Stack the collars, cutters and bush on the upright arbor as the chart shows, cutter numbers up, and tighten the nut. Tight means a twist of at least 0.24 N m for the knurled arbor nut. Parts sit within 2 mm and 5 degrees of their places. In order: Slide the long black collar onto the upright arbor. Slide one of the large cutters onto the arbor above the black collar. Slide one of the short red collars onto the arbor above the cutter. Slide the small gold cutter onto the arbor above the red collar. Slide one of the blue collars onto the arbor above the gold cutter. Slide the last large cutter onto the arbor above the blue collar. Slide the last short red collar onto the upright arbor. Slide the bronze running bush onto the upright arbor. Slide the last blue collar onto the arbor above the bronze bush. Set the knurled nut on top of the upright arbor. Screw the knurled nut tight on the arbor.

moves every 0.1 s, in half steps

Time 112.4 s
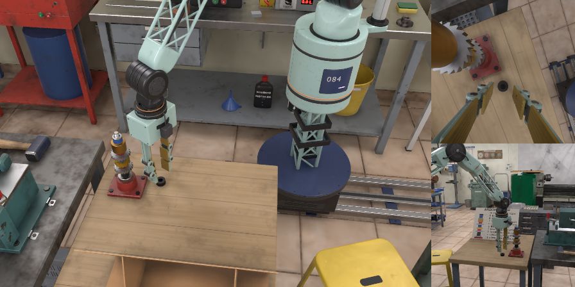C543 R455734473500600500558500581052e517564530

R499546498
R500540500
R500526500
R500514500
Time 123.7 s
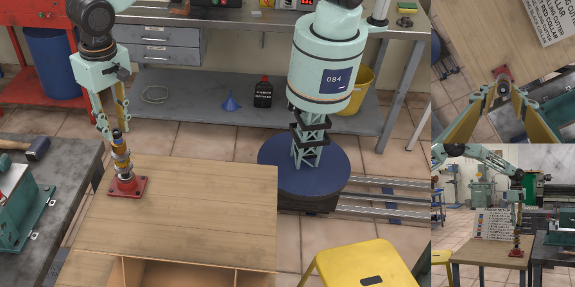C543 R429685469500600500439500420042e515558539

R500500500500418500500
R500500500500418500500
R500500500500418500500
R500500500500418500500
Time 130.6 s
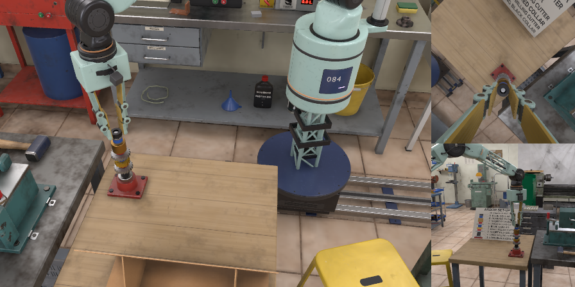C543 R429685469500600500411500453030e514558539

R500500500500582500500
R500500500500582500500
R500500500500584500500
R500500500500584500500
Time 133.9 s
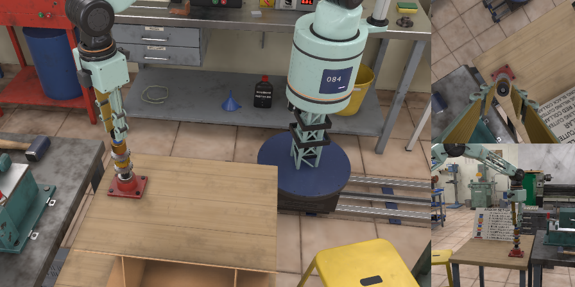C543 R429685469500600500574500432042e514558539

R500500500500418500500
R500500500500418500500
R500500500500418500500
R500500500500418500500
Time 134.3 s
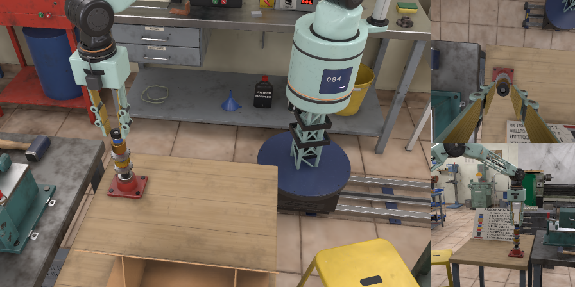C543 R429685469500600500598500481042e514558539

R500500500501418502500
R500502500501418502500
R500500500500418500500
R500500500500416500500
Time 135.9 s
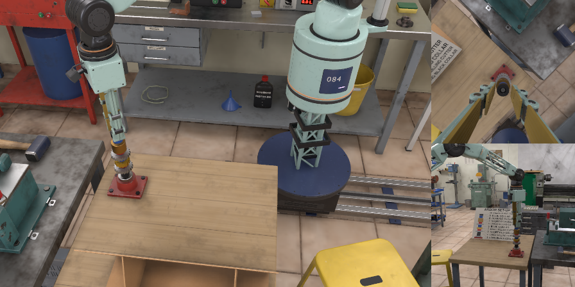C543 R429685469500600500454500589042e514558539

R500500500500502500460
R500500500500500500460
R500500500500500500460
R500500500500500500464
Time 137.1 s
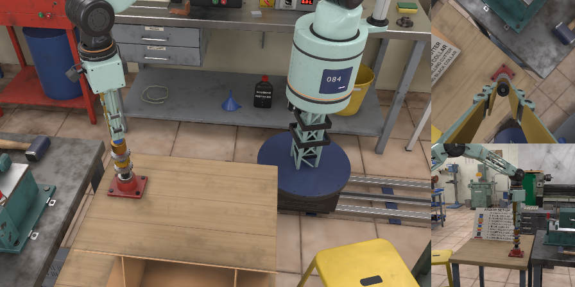C543 R429685469500600500463500593030e514558539

R500500500500582500500
R500500500500582500500
R500500500500582500500
R500500500500582500500
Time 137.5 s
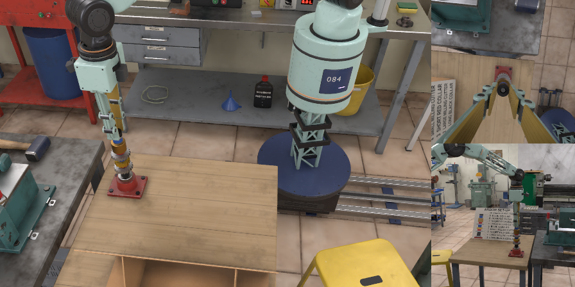C543 R429685469500600500517500599030e514558539

R500500500500582500500
R500500500500582500500
R500500500500582500500
R500500500500584500500
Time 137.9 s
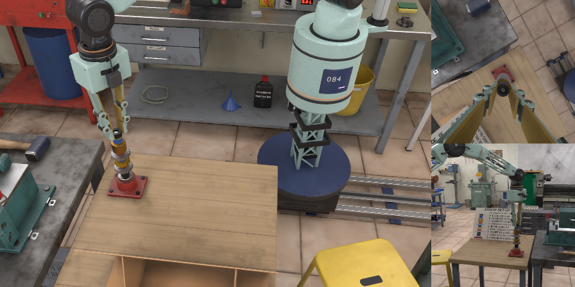C543 R429685469500600500576500565030e514558539

R500500500500584500500
R500500500500582500500
R500500500500582500500
R500500500500582500500
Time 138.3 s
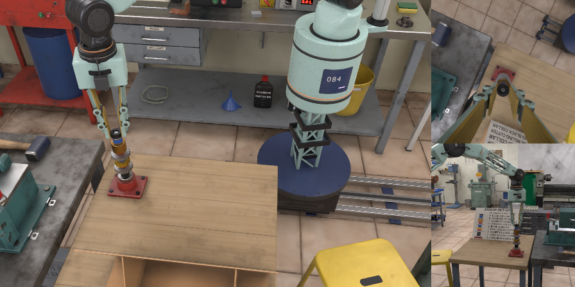C543 R429685469500600500600500507030e514558539

R501500502500582500500
R501500502500582500500
R500500500500582500500
R500500500500584500500
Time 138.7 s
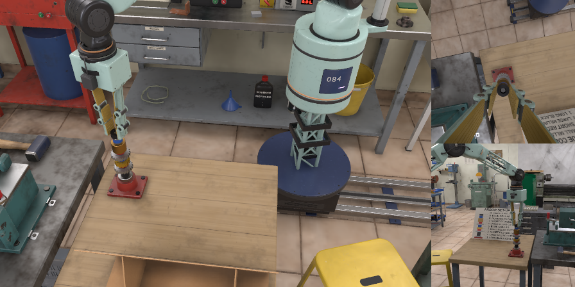C543 R429685469500600500589500455030e514558539

R500500500500584500500
R501500502500582500500
R501500502500582500500
R500500500500582500500
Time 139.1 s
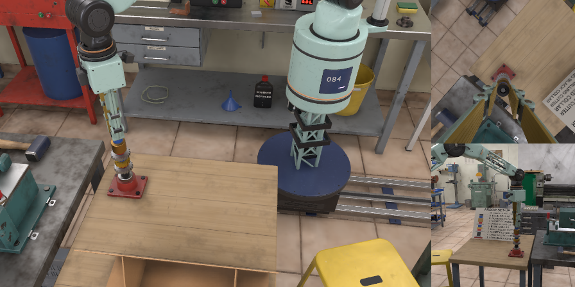C543 R429685469500600500539500408030e514558539

R500500500500582500500
R500500500500582500500
R500500500500582500500
R500500500500582500500
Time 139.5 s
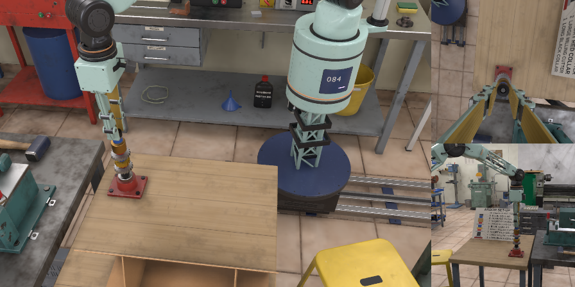C543 R429685469500600500478500403030e514558539

R500500500500582500500
R500500500500584500500
R500500500500584500500
R500500500500582500500
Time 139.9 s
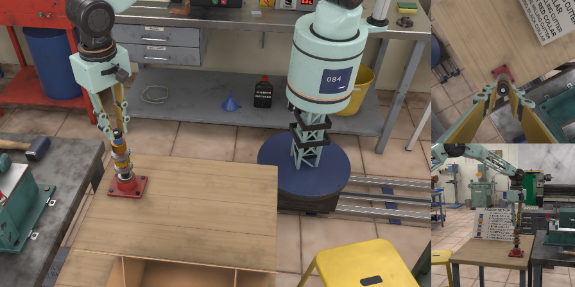C543 R429685469500600500430500429030e514558539

R500500500500582500500
R500500500500582500500
R500500500500582500500
R500500500500582500500
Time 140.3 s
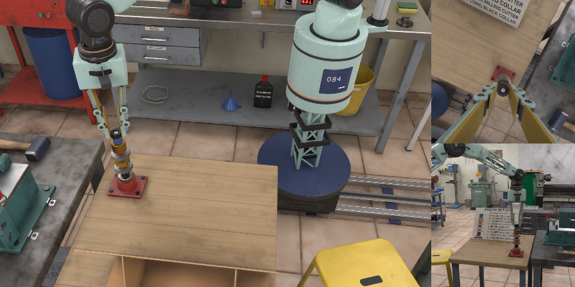C543 R429685469500600500400500490030e514558539

R500500500500584500500
R500500500500584500500
R500500500500582500500
R500500500500562500511
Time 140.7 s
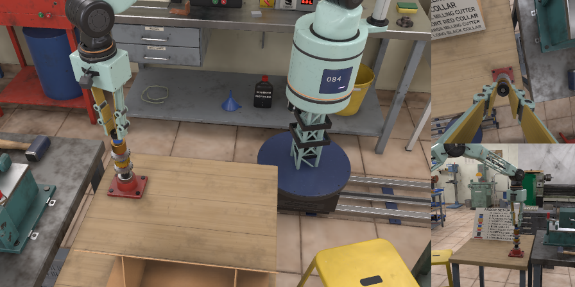C543 R429685469500600500414500551030e514558539

R500500500500530500500
R500500500500508500500
hold
hold
hold
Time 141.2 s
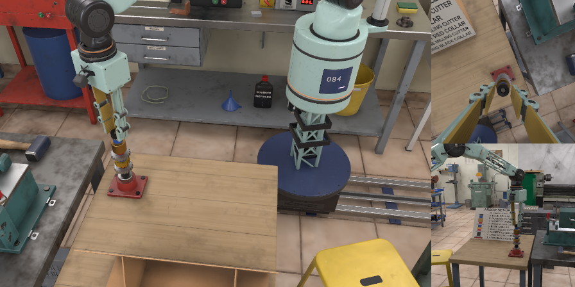C543 R429685469500600500422500562042e514558539

R500500500500464500500
R500500500500430500500
R500500500500418500500
R500500500500418500500
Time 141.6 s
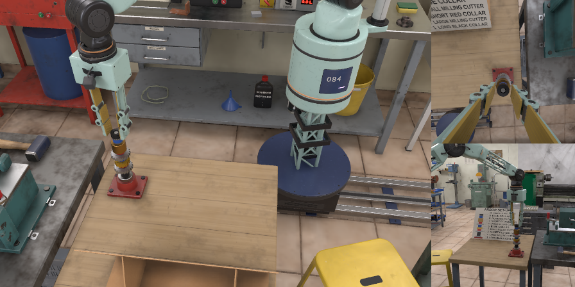C543 R429685469500600500403500526042e514558539

R500500500500418500500
R500500500500418500500
R500500500500416500500
R500500500500416500500
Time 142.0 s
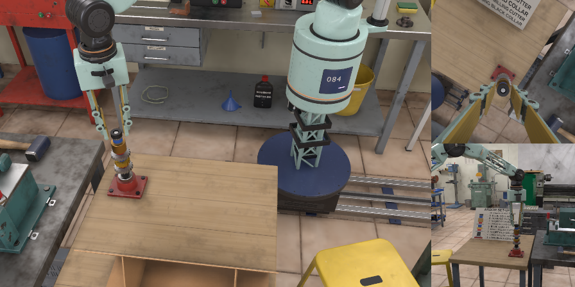C543 R429685469500600500404500472042e514558539

R500500500500418500500
R500500500500418500500
R500500500500418500500
R500500500500418500500
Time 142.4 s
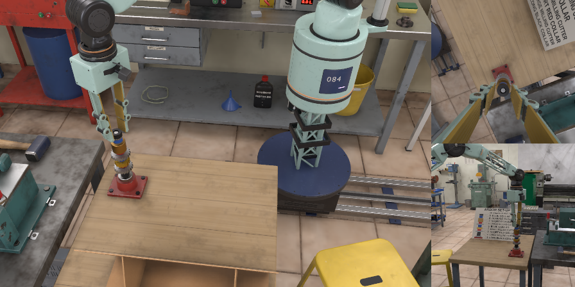C543 R429685469500600500445500416042e514558539

R500500500500418500500
R500500500500418500500
R500500500500418500500
R500500500500418500500
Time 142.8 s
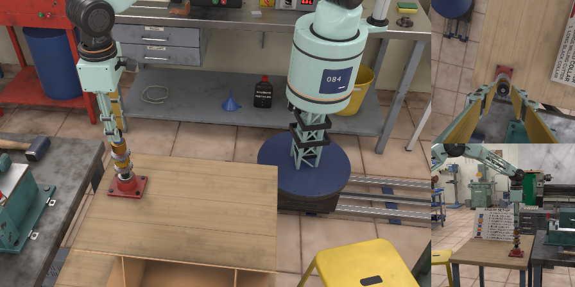C543 R429685469500600500497500400042e514558539

R500500500500418500500
R500500500500418500500
R500500500500416500500
R500500500500418500500
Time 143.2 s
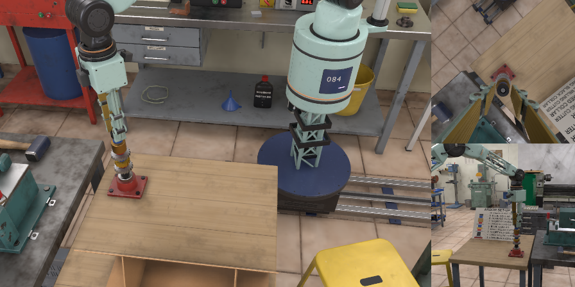C543 R429685469500600500556500417042e514558539

R500502500500418500500
R500502500501418502500
R500500500501418502500
R500498500500418500500
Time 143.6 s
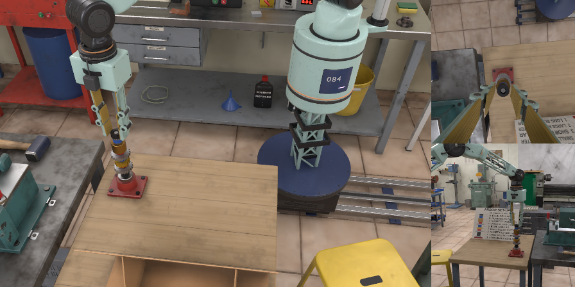C543 R429686469500600500596500472042e514558539

R500500500500418500500
R500502500500418500500
R500500500500418500500
R500498500500416500500
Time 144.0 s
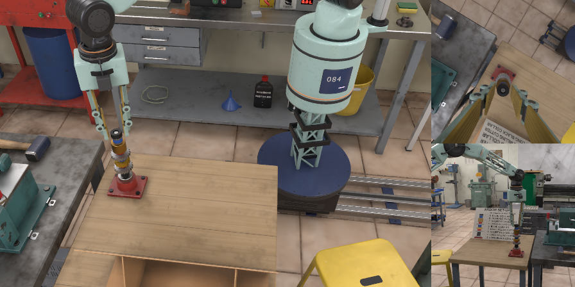C543 R429686469500600500594500534042e514558539

R500500500500418500500
R500500500500418500500
R500500500500418500500
R500500500500418500500
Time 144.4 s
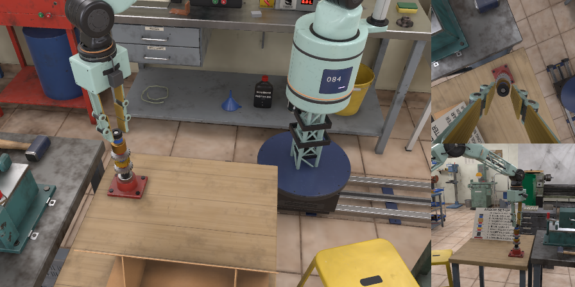C543 R429685469500600500556500583042e514558539

R500500500500418500500
R500502500500418500500
R500500500500418500500
R500500500500416500500
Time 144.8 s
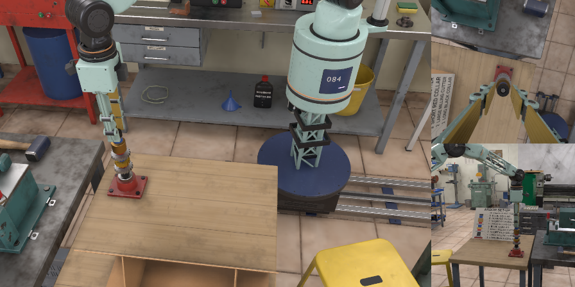C543 R429686469500600500498500600042e514558539

R500500500500416500500
R500500500500436500500
R500500500500470500500
hold
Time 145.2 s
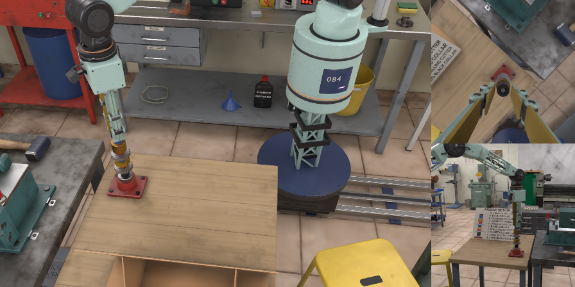C543 R429685469500600500454500589042e514558538

hold
R500500500500502500460
R500500500500500500460
R500500500500500500460
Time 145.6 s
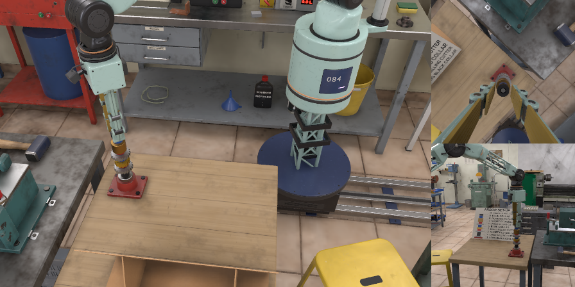C543 R429686469500600500454500589041e514559538

hold
R500500500500500500468
hold
hold
hold
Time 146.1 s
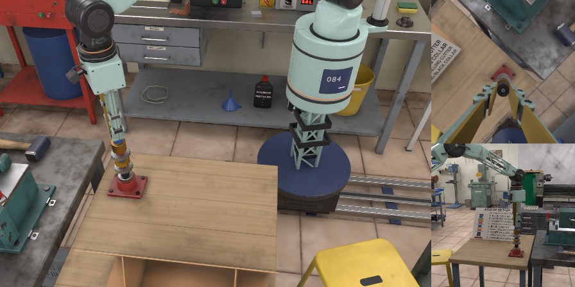C543 R429686469500600500454500589030e514559538

R500500500500536500500
R500500500500570500500
R500500500500582500500
R500500500500582500500
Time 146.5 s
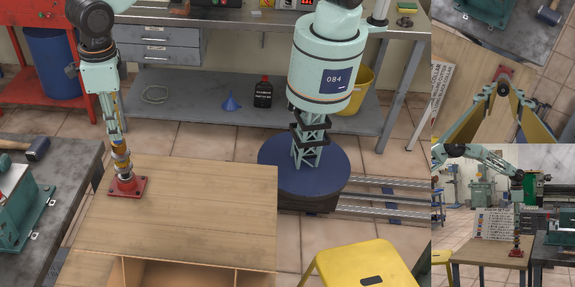C543 R429686469500600500493500600030e514559539

R500500500500582500500
R500500500500582500500
R500500500500582500500
R500500500500584500500
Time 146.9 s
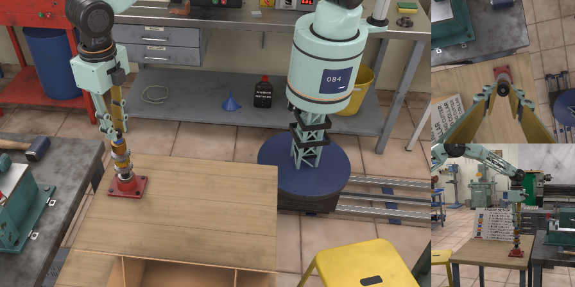C543 R429686469500600500553500585030e514558539

R500500500500584500500
R500500500500582500500
R500500500500582500500
R500500500500582500500
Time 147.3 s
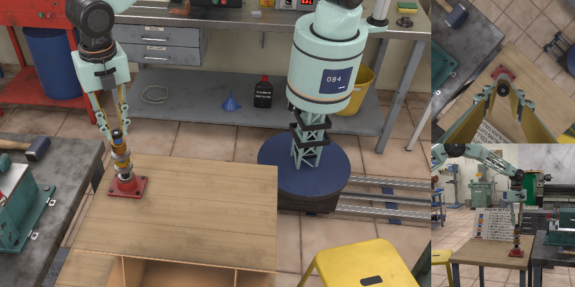C543 R429686469500600500593500538030e514558539

R500500500500582500500
R500500500500582500500
R500500500500582500500
R500500500500582500500
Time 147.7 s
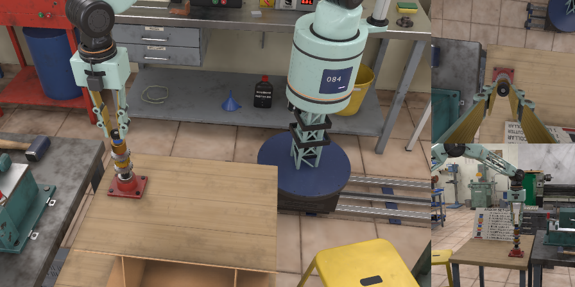C543 R429686469500600500599500484030e514558539

R500500500500584500500
R500500500500582500500
R500500500500582500500
R500500500500582500500
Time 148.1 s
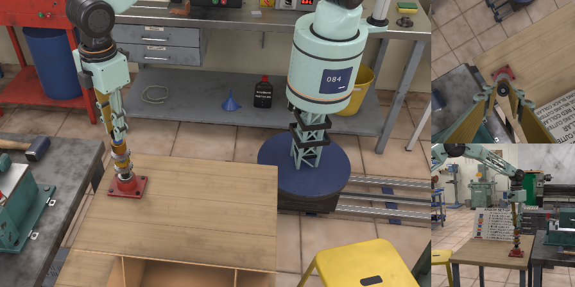C543 R429686469500600500571500430030e514558539

R500500500500584500500
R500500500500584500500
R500500500500582500500
R500500500500582500500
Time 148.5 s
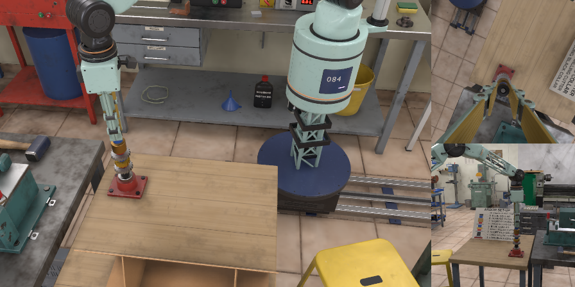C543 R429686469500600500508500400030e514558539

R500500500500582500500
R500500500500582500500
R500500500500582500500
R500500500500584500500
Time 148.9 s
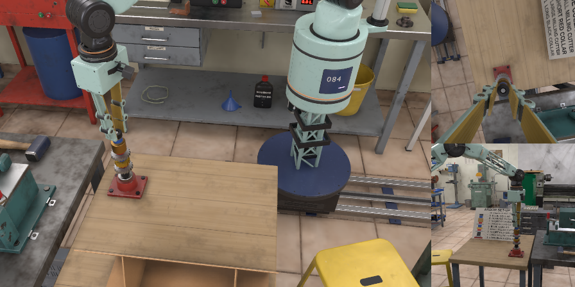C543 R429686469500600500456500410030e514558539

R500500500500584500500
R500500500500582500500
R500500500500582500500
R500500500500582500500
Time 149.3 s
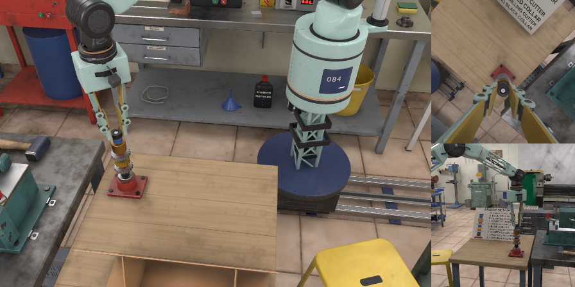C543 R429686469500600500412500453030e514558538

R500500500500582500500
R500500500500582500500
R500500500500582500500
R500500500500584500500
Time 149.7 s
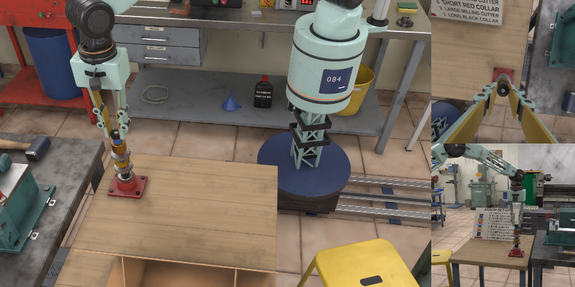C543 R429686469500600500402500522030e514559538

R500500500500582500500
R500500500500564500511
R500500500500532500500
hold
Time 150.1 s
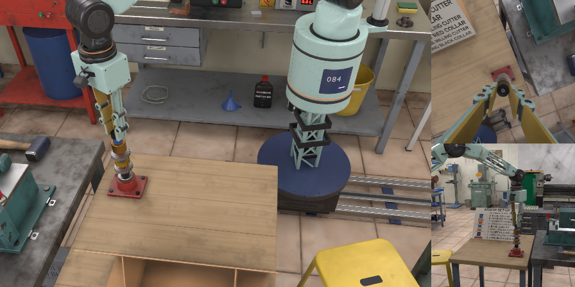C543 R429686469500600500421500562030e514559538

hold
hold
hold
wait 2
R500500500500464500500
